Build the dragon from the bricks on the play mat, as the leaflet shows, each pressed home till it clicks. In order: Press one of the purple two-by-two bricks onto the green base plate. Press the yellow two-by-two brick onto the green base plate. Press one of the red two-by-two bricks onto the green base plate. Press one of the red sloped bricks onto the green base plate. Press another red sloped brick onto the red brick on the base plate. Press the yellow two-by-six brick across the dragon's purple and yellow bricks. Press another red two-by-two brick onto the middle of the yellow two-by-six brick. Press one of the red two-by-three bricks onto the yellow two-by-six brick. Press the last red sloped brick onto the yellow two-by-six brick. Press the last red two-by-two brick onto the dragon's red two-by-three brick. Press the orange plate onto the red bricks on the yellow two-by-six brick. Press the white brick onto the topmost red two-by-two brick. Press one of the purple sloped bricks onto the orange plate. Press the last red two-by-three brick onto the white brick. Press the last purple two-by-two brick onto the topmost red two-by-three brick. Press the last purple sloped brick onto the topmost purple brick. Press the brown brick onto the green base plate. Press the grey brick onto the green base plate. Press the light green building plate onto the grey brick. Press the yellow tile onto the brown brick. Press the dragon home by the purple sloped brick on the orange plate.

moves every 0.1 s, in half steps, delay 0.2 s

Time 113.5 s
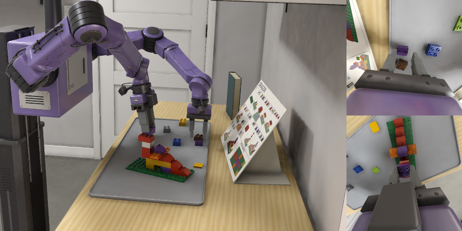C518 R486627595519598491458500409031e448530533 L533653654500600500401500516042e483565711

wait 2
R498502500
R496502500
R494502502
R494502502
R496504502
R498508500
R500510500e506508500
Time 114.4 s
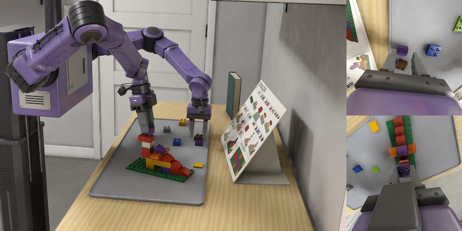C518 R485627595519598491458500409031e448530533 L533653653500600500401500516042e483565711

R500510500e506508500
R502506500e506506500
R504504500e504504502
R502510500e506506504
R500516500e508508505
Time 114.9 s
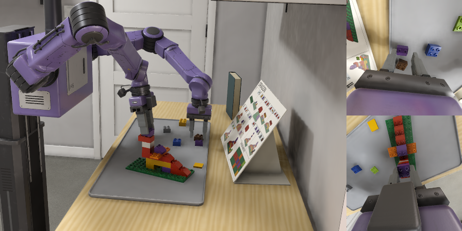C518 R485629595519598491458500409031e449531533 L533653653500600500401500516042e483565711

R500522500e510510505
R500526498e512512505
Re510512505 L500502500
hold
R502524498500502502500
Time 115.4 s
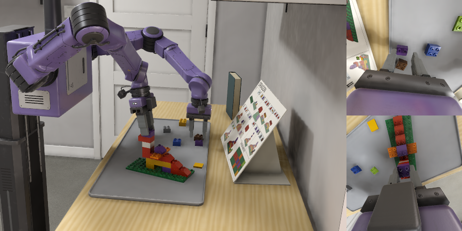C518 R485630595519598491458500409031e449531534 L533653653500600500401500516042e483564711

hold
hold
hold
R502514496 L510512501500496502500
R502508498 L514522501500492502500
R502506498 L516534499500490502500
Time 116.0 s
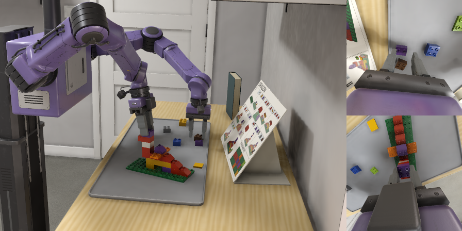C518 R485630595520598491457500409031e450531534 L533653654500600500401500516042e483565711

R502504498500500502511 L510536499
L506530498
R500502498 L502522500
R500496500
R498492500 L500504500500500498460
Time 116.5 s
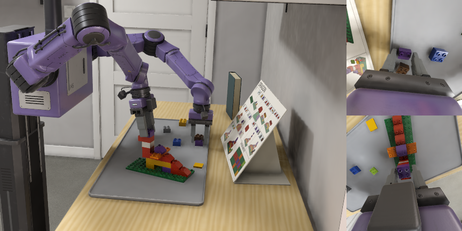C518 R485630595519598491457500410042e450531534 L535659654499600500401499511042e484568709

R500478500e491494491 L498500500500500500460
R502458498e483488485 L500500500500500500490
R519438485502496502500e474490470 L500500500500500500490
R538432471502490504500e473498458 L500496500500498500490
R568456449504484506500e484524449 L498482500500492500500
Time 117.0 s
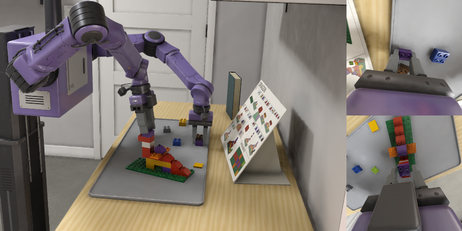C518 R485627595519598491457500410042e448530533 L535660654499600500401499511031e484569709

R590494433503478508500e502548450 L498460498500484500500
R603530422503476510500e516568455 L495434492500474500500
R607550418503474512500e525576466 L489412485500464500500
R605562418503474512500e530578476 L474396470500460500500
R603564418503474510500e533580487 L461390457500456500500
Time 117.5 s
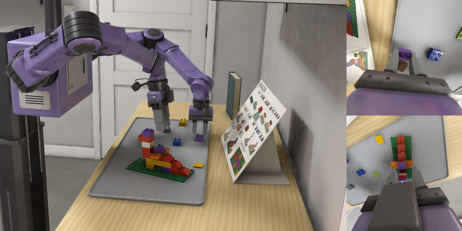C518 R501622584514599496469500405042e446535524 L535653653500600500400500501031e483566710

R599564422501474510500e534576499 L447398440500456500500
R594558425501474510500 L438410427502456502500
R583548436501474510500 L428424416502458502500
R571536445501474510500 L423434412500458502500
R551524460501478508500 L419444407500458500500
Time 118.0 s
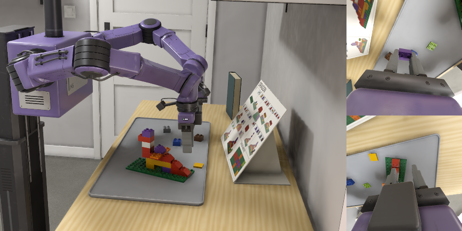C518 R521634568506600499487500401042e453551522 L526633642500600500404500471031e481556711

R536514473500484506500 L415452405500456500500
R519508485500490504500 L414460401500456500500e512488445
L414468399500456500500
L412476399500456500500
L414482399500456500500
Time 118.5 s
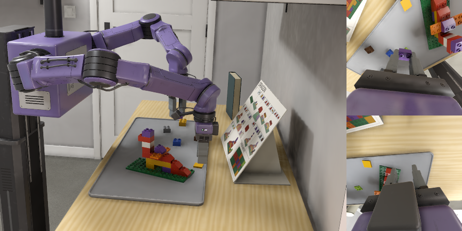C518 R530638561500600500500500400042e458559526 L509622623500600500417500444031e482549702

L414488401500456500500
L419496407498456500500
L430506420498456500500
L443514435498458500500
L461520457500464500500
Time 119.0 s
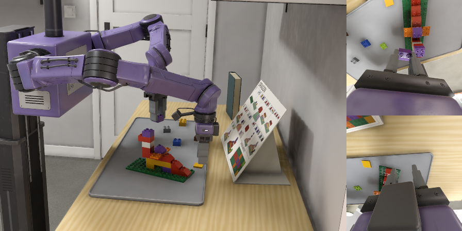C518 R530638561500600500501500400042e458559526 L492619603500600500439500421031e485549686

L478522474500472500500
L489518489
L496510496
hold
hold
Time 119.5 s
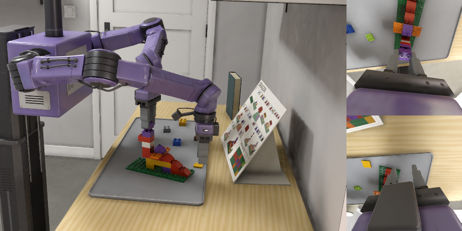C518 R530638561500600500501500400042e458559526 L485623595500600500457500410031e485551678

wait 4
L502502500
L504504498
L506506498
L504506498
L504504500
L504504500
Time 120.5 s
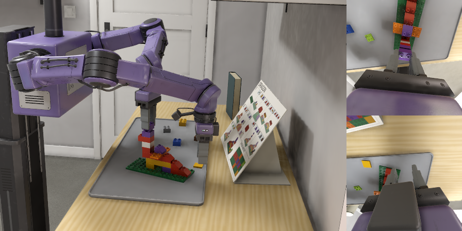C518 R530638561500600500501500400042e458559526 L486624595500600500457500410031e485552677

L502510500
L500518500
L498526500
L498532502
hold
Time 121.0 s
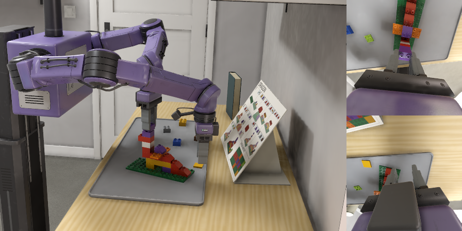C518 R530638561500600500500500400042e458559526 L486624595500600500457500410031e485552677

R504502498
hold
hold
hold
L500534500
L500538500
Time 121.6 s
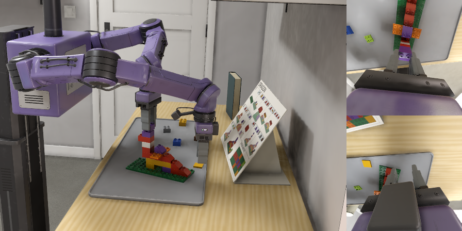C518 R530638561500600500501500400042e458559526 L486624595501600499457500410031e485552677

hold
hold
L500538500502500504500
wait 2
L500542502
L500546502
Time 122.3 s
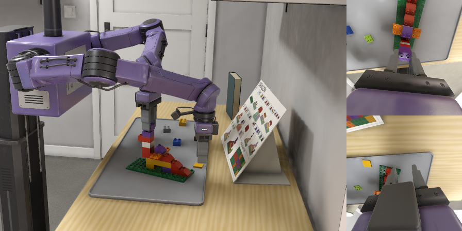C518 R530638561500600500501500400042e458559526 L486624595501600499457500410031e485553677

hold
hold
hold
L500550500
L500554500
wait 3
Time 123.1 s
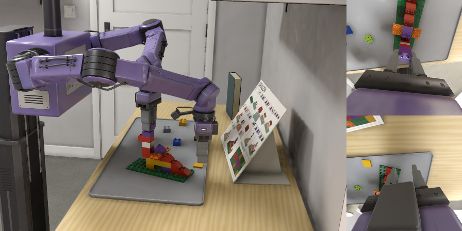C518 R530638561500600500501500400042e458559526 L486625595501600499457500410031e486554677

hold
hold
hold
L498520502
L498508502
L498506502
